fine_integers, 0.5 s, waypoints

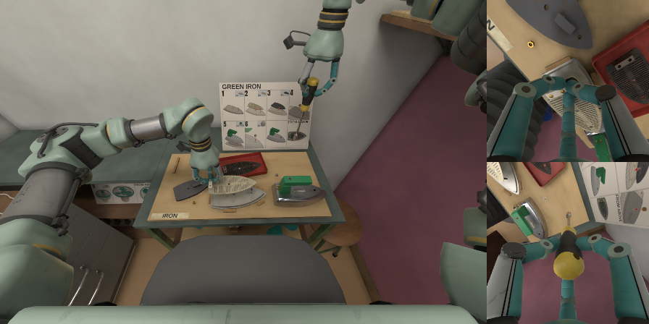R 594 -204 336, 0 0 -100, 61 -79 0, 25, tips 0 -20 144, 18 10 144, -17 10 144. L 439 112 99, -5 -3 -100, 100 7 -5, 3, tips 0 5 144, 12 -5 145, -10 -4 146. Base. Camera 106 0 560, 67 0 -75, 0 -100 0
59413,-20427,33624,29724,10145,-45,2457,0,-1997,14432,1825,1029,14390,-1717,1013,14434,43907,11244,9949,-21284,-22848,854,314,0,473,14422,1162,-548,14520,-1024,-437,14566,0,0,0

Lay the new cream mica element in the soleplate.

59412,-20410,33653,29730,10143,-39,960,-100,-9,13347,-1968,-497,11487,2082,-499,11531,42795,9770,8535,-21270,-22831,1051,67,0,65,14211,-1136,-63,13222,1376,-143,13167,6,-18,3
